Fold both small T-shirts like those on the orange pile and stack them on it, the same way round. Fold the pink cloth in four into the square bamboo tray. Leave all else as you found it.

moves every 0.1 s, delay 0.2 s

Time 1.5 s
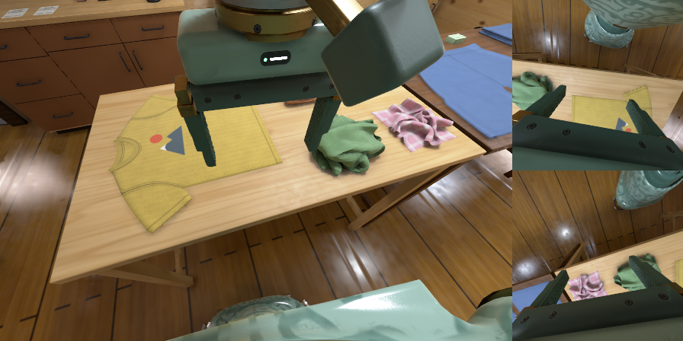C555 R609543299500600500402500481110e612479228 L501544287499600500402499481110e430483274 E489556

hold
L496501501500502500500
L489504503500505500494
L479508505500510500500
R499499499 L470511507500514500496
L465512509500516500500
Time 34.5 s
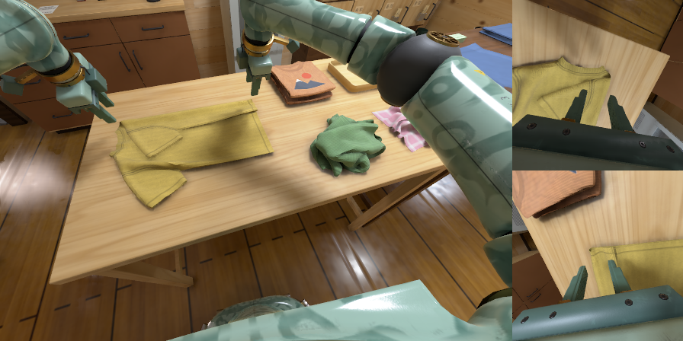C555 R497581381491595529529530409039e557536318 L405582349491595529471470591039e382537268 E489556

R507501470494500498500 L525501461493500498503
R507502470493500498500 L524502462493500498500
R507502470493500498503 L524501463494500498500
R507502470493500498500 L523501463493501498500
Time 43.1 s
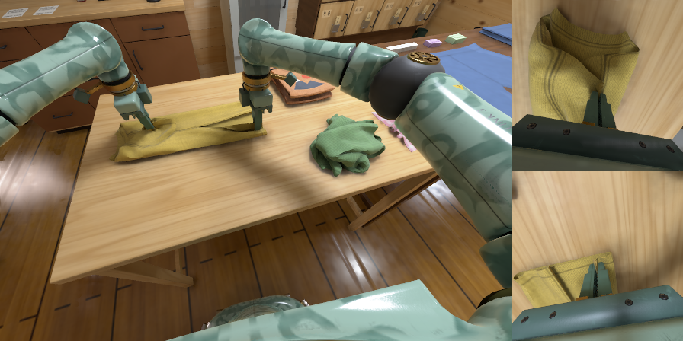C555 R501600359503600492530492405003e556542318 L419598357497600508470491595003e400543283 E489556

hold
hold
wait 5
L501499496
R501499500500500500513 L502499493500500500513
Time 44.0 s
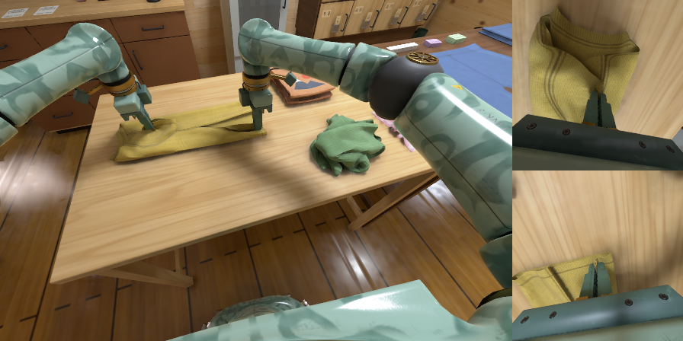C555 R501600359503600491530491405003e556542318 L420598357497600508470491595003e400543283 E489556

R500498502 L501498496
R498498505500500500526 L499498503500500500526
R497497507 L498496507
R497495508 L498495508
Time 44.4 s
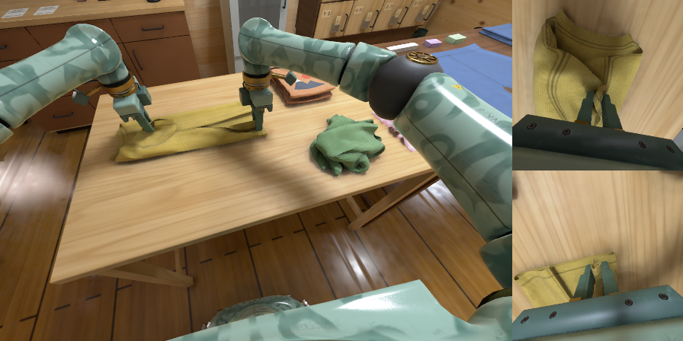C555 R501600359503600491530491405030e556542318 L420598355497600509470491595030e398543282 E489556

R497490508 L498491507
R498485507501500500500 L498485507
R498477505 L499477505
R500470502 L499470502
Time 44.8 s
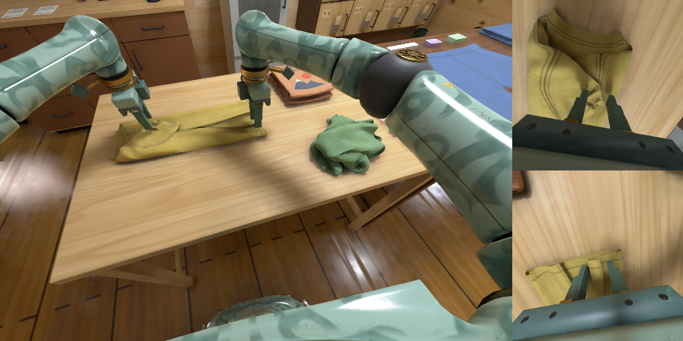C555 R500597363503600491530490405034e551541318 L419596359497600508470491595035e401542284 E489556

R500466498 L500466498
R501467496 L501466496
R501478497 L501477497
hold
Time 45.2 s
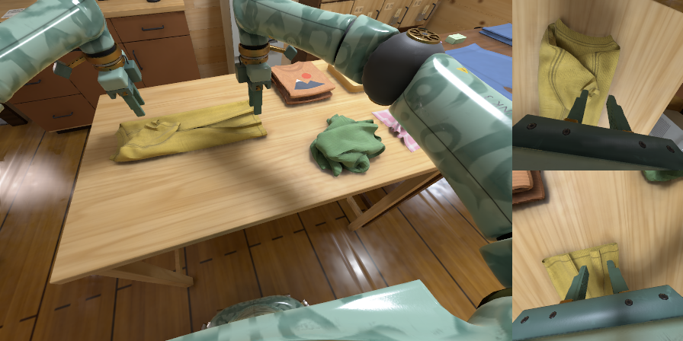C555 R500585363503600492530491405034e550535318 L419583360497600509469491595035e402536285 E489556

hold
hold
hold
B501500500
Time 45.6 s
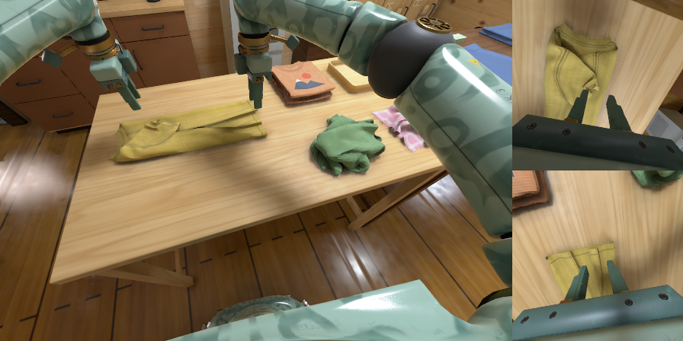C555 R500581363503600492530491405034e551532317 L419580359497600509469491595035e402533285 E489556

B503500500
B505500500
B506500500
B508500500
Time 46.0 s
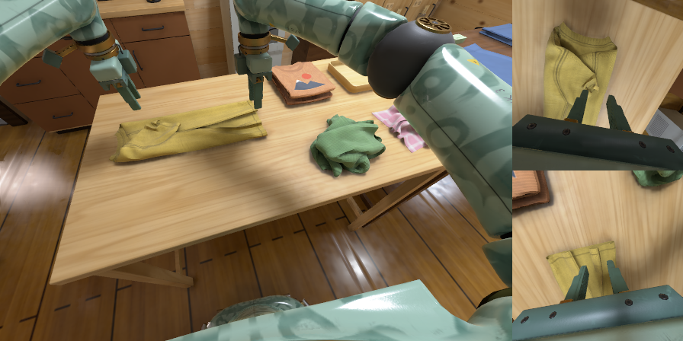C555 R500581363503600492530491405034e551532317 L419580359497600509469491595035e402534285 E489556

B510500500
B512500500
B513500500
B514500500
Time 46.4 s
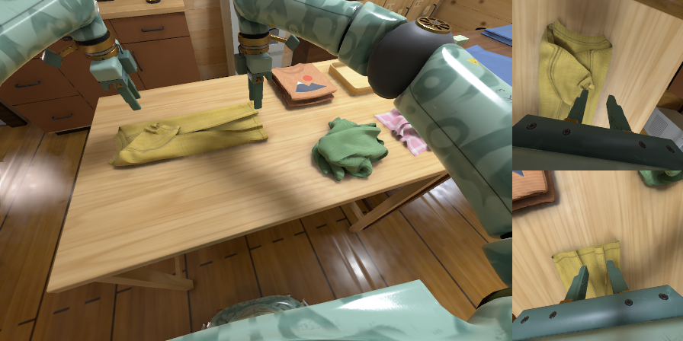C555 R500581363503600492530491405034e551532317 L419580359497600509469491595035e402534284 E489556

B515500500
B516500500
B517500500
B518500500
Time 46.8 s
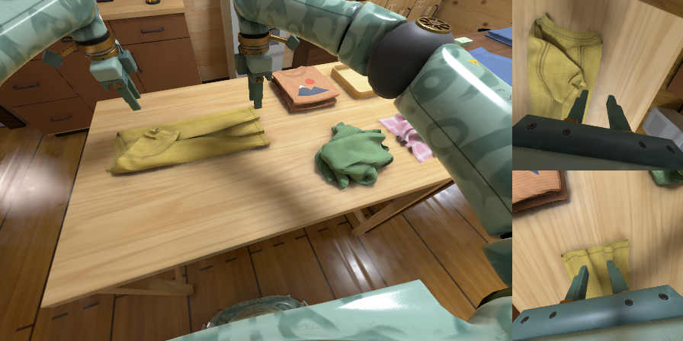C555 R500581363503600492530491405034e551532317 L419580359497600509469491595035e402534284 E489556

B518500500
B518500500
B518500500
B517500500
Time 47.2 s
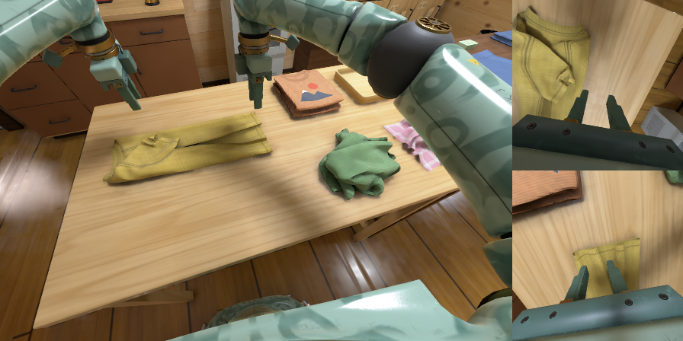C555 R500581363503600492530491405034e551532317 L419580359497600509469491595035e402534284 E489556

B517500500
B516500500
B515500500
B514500500
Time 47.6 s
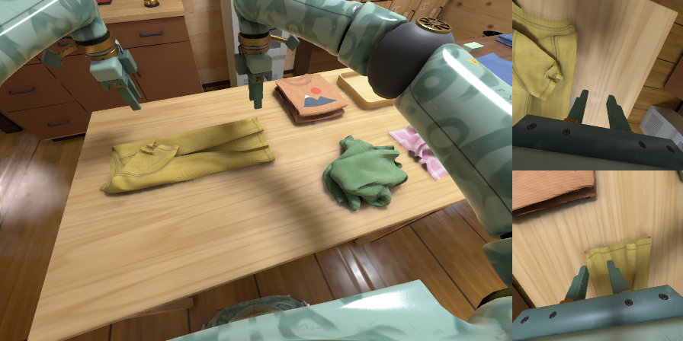C555 R500581363503600492530491405034e551532317 L419580359497600509469491595035e402534284 E489556

B513500500
B512500500
B510500500
B508500500
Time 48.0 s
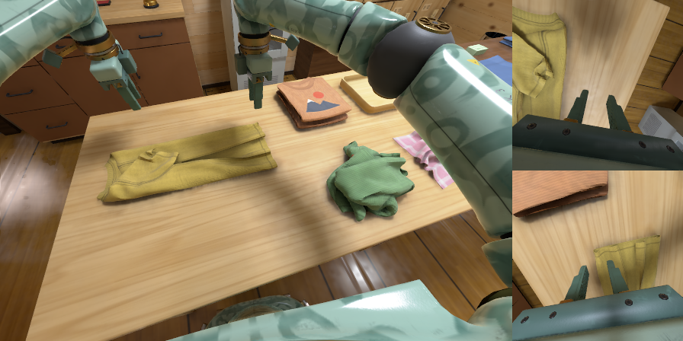C555 R500581363503600492530491405034e551532317 L419580359497600509469491595035e402534284 E489556

B506500500
B504500500
B502500500
hold
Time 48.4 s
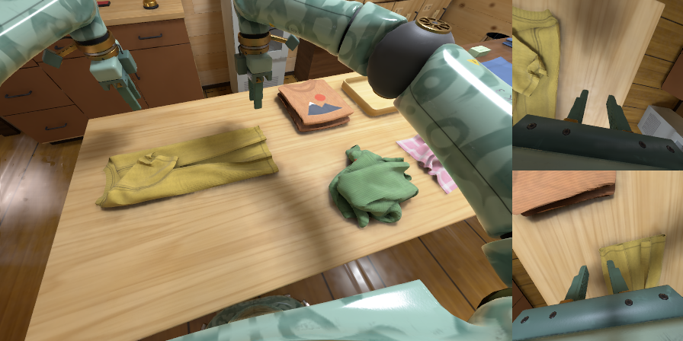C555 R500581363503600492530491405034e551532317 L419580359497600509469491595035e402534285 E489556

hold
E506500
E522498
E540497
E547497
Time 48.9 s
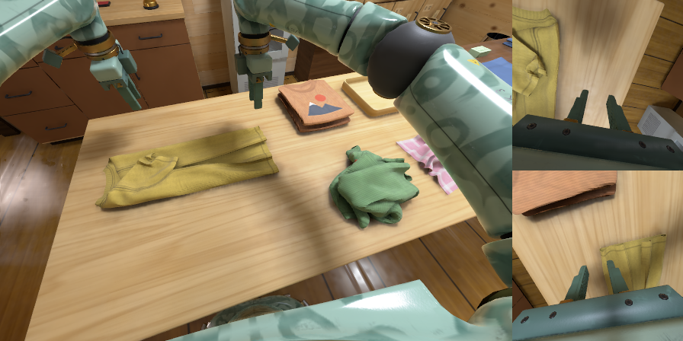C555 R500581363503600492530491405034e551532317 L419580359497600509470491595035e402534285 E489556

hold
hold
hold
hold
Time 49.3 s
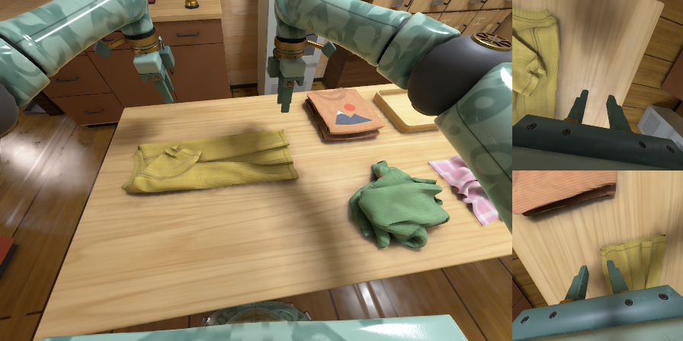C555 R521582361502600491514491401034e564532308 L440580371499600509485491599035e412534300 E499555

hold
hold
hold
R500499494501503500503 L504499498500503500503
R500499488502507500500 L509499496500507501500
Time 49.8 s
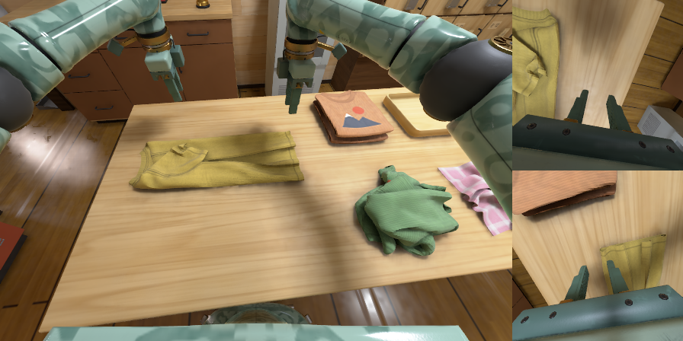C555 R524582360502600491512491401034e566532306 L443580372499600509488491599035e414534302 E500555

R501499480502512501500 L515499493500512501500
R502499476502515502500 L519499491500515501500
R501500474503516502500 L521500491500516502500
R501500474503517501500 L523499491500517502500
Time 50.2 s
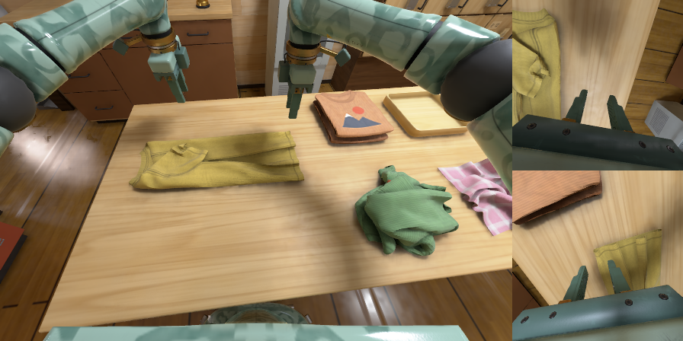C555 R524582355500600494500494400037e572532306 L448580370499600509500491600038e414534302 E500555

R501500475502517501503 L524499491500517501503
R501500476502517501504 L524499491500516501500
R500501477503516502500 L525500491500516502500
R500501479503516502500 L525501491500517502500
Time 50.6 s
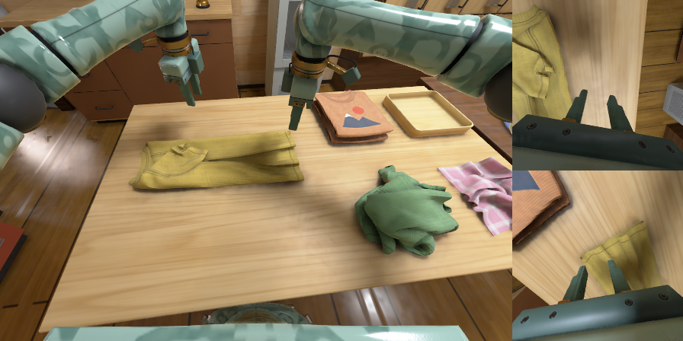C555 R524582345497600500476499403041e584530303 L457580367499600509524492597041e416535303 E500555

R501501480502516501500 L526501492500517501500
R501502481502517501500 L526501492500516501503
R501501482503517501500 L527500492500516501500
R501501482503517501503 L528500492500517502500
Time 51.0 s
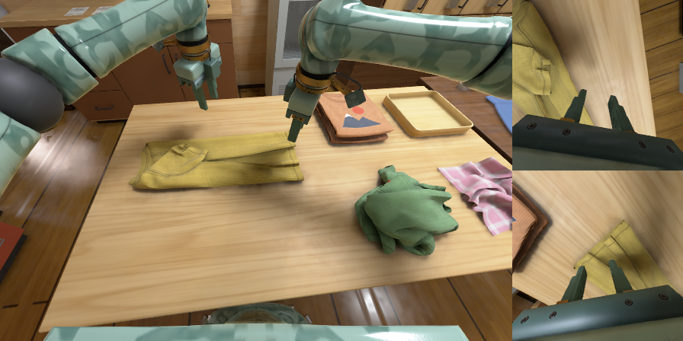C555 R525583337496600505454503411041e591528300 L468580364499600509546493588044e421536304 E500555

R500502484503516501500 L528500492501517502500
R500503485503516501503 L528501492501516501500
R501503486503516501500 L529501492500516501500
R501502487503516502500 L530501492500516501503
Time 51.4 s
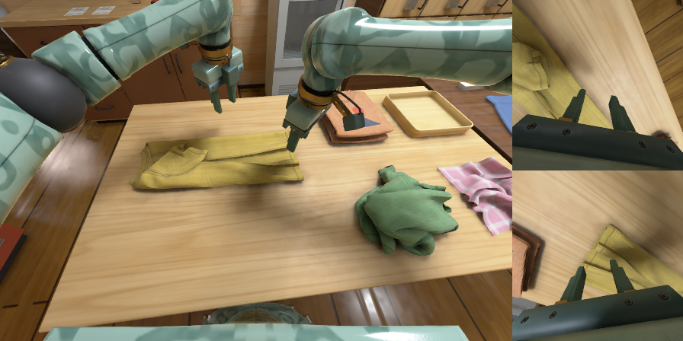C555 R525584330497599512434507425045e594525298 L479581360498599510566494575044e428537305 E500555

R501502488502516502500 L531501492500517502500
R500503489502517502500 L530503492501517502500
R500505490502517503500 L531506493501516502500
R500506490502516504500 L533508493501516502500
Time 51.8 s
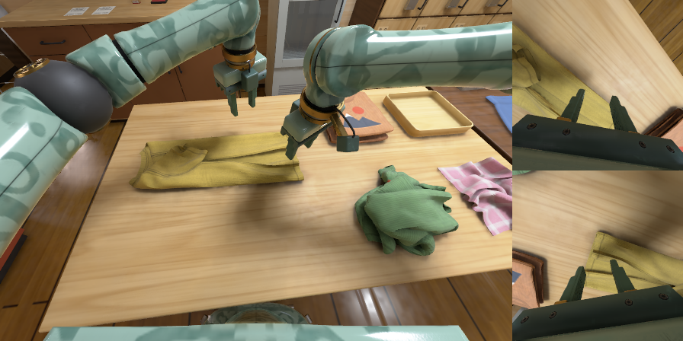C555 R525585325497599517418508443045e596523297 L492582357498600510582496557047e437538306 E500555

R500508491501516504500 L535511493501516502500
R500508492501516503500 L536514493502517502500
R500510492502516503500 L536516493502517502500
R500510493502516504500 L535516493501516501500
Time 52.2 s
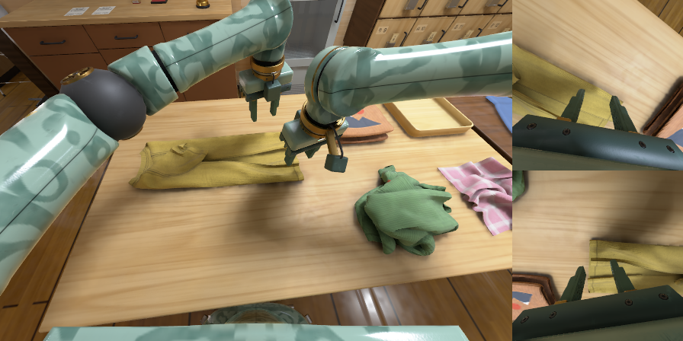C555 R525588322497598520407504464045e597522296 L506586355498599511593498536047e448540306 E500555

R500508495501513503500 L530513494501513501500
R500506497501510502500 L522510496501509501500
L511504498501505500500
L504501499
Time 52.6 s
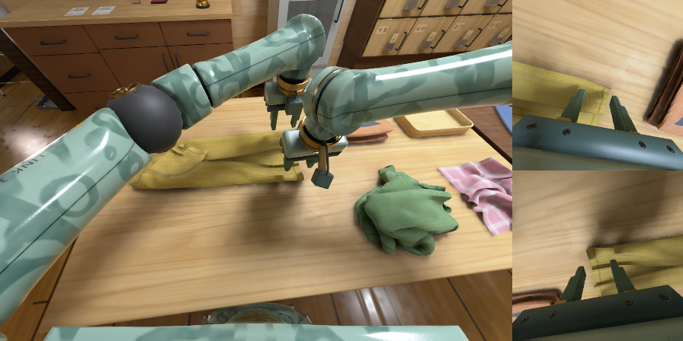C555 R525592319497597524401501484045e597523296 L519592353498599513599500515047e461544303 E500555

hold
hold
R500503499 L500503499
R500506500 L500507499
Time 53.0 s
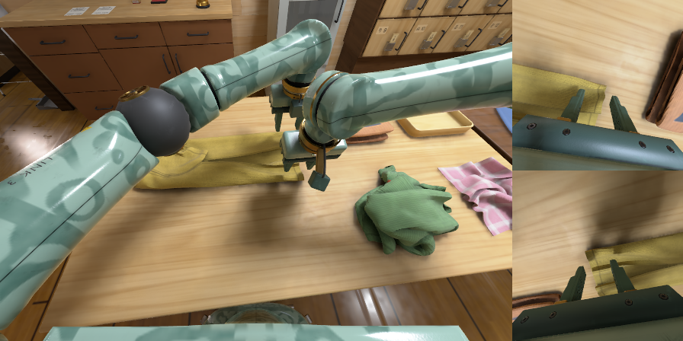C555 R525593319497597524401500487045e597523296 L521593352498599514599500513047e464544302 E500555

R501510500 L500511500
R501513501 L501513500
R501515501 L501515499
R501514500 L501516499
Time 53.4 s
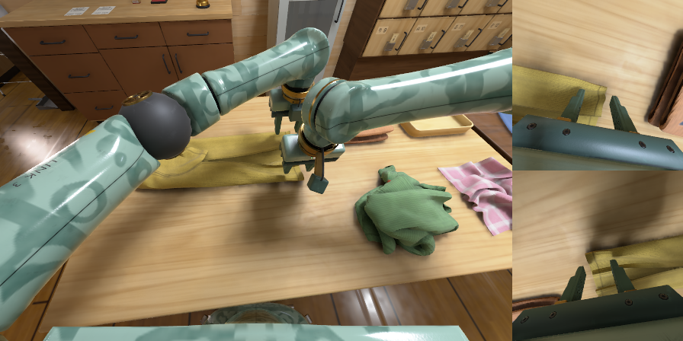C555 R526596319497597524401500487045e597524296 L521596352499599514599500513047e464546301 E500555

R501512500 L501513499
R501508500 L501508500
R500504500 L501504499
L501504499500500500500
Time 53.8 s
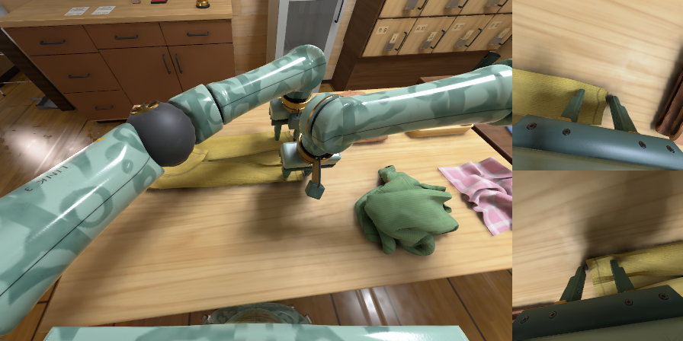C555 R526602320497597524401500487045e597529297 L522602352498599514599500513047e465549301 E500555

hold
hold
R500502500500500500495 L500504500500500499493
R499502499500500500489 L499504500500500499488
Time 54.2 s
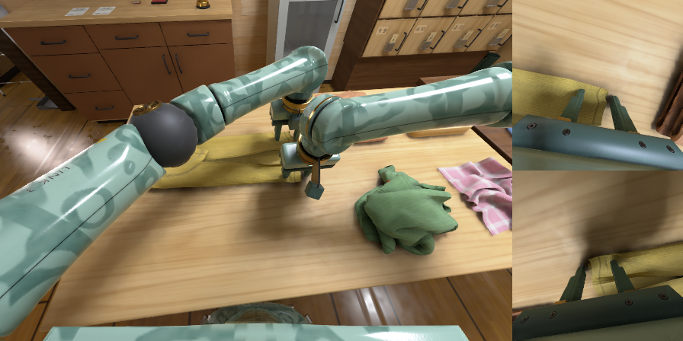C555 R526602320497597524401500487045e597529297 L522602353497599514599501512047e466549301 E500555

R499502499 L498504500
R499502500499500499490 L498504500500499499490
R498502500 L498504500500499499490
R498502500500500499497 L498504500499500499496
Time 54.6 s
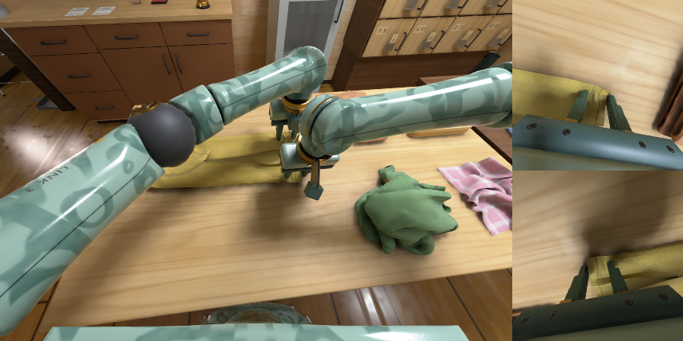C555 R525602320496597525401499487025e597530297 L521602353497599514599501512027e465549301 E500555

L498504499
R498502500500500499493 L498504499500500499492
L497504500
R498502499500500500495 L497504500500500500495
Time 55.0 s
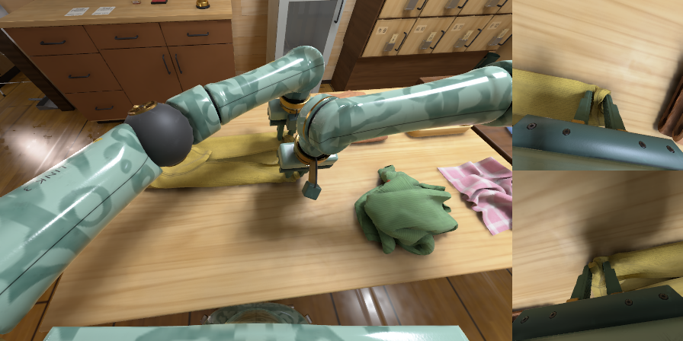C555 R524602320496597524401500487016e596529298 L520602352498599514599501512016e464549301 E500555

R498502499500500500500
R498503499500500500494 L498504500500500500495
R497503499499500499495 L497504500
R497503499 L497504500
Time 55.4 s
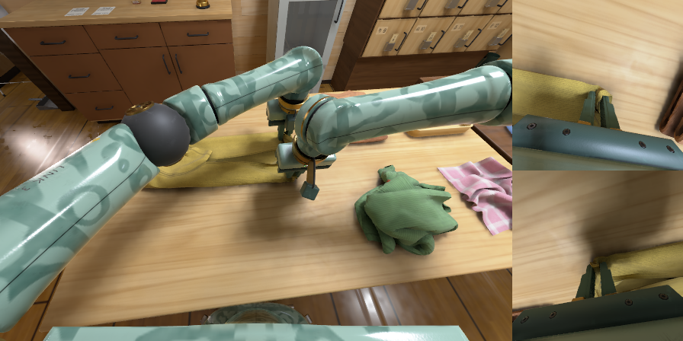C555 R523602320497597525401500487005e595529298 L519602352498599514599501512005e463550302 E500555

L496504500
R498503499500500500500 L496504500
R498503499 L496504500
hold
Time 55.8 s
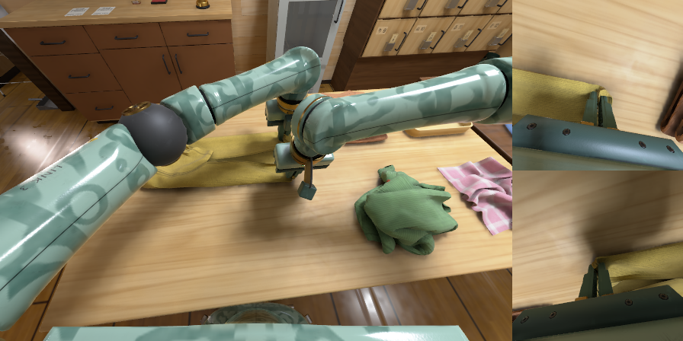C555 R523602320497597524401500488005e594529299 L519602352498599515599500512005e461550302 E500555

hold
R499503500
R499501500 L498502500
R497496499 L497496500e496494502
R495488499 L495488500
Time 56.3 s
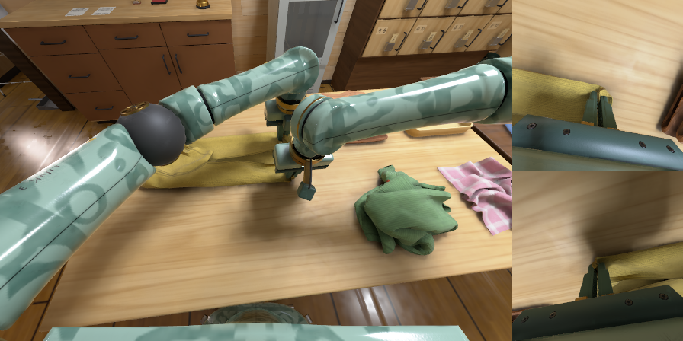C555 R522602320497597525401500488005e593529299 L518602352498599514599500512005e460550302 E500555

R493478499500500501500 L492478499
R491471498 L490471498
R488470498500500501500 L488469498
R486471498499500502500 L485470499
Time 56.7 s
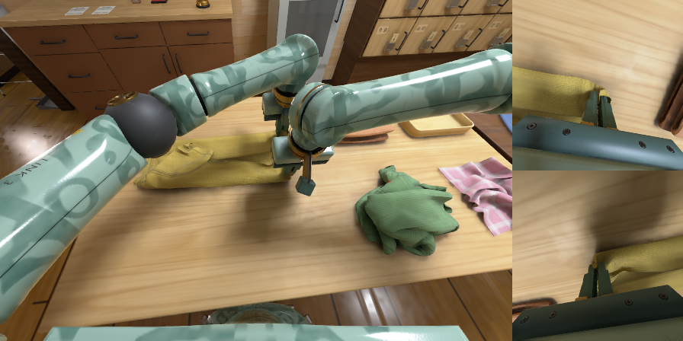C555 R520595319496597524401499488005e593525299 L516596352498599514599500512005e458547303 E500555

R484472498 L483472499
R482473498500500502500 L482473498
R480474498500500502500 L480474497
R478475497500500502500 L479475497499500501500
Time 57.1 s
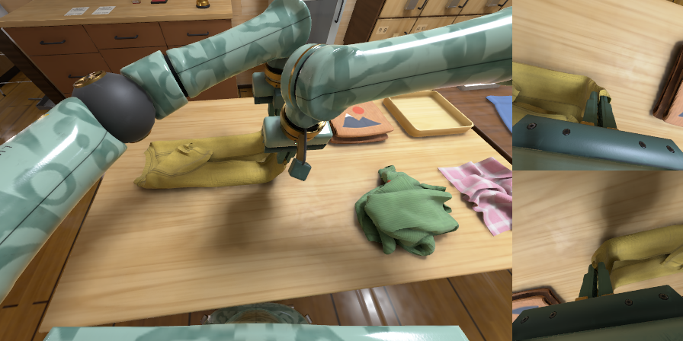C555 R514583319494597524401497488005e589517299 L510584351498599514599500512005e451541305 E500555

R477477497499499503500 L477476498
R476478497499499503500 L475478497
R474480497500500503500 L473480497
R472482497500500503500 L472481497
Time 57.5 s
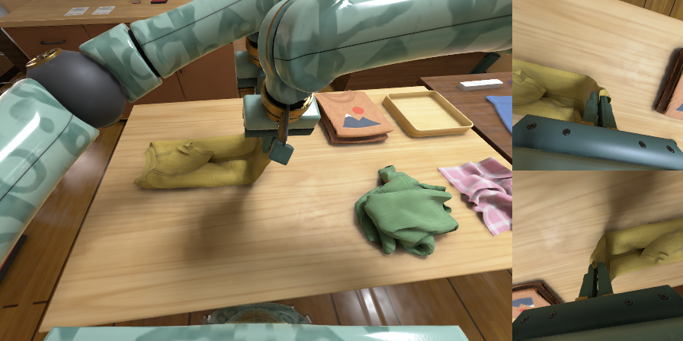C555 R505573318491597523401493487005e583511299 L501574350497599514599501512005e443535306 E500555

R471484497500500503500 L471483497500500501500
R471486497499500504500 L471486497
R470487496500500504500 L470488497
R469489496500500504500 L469490496500500501500
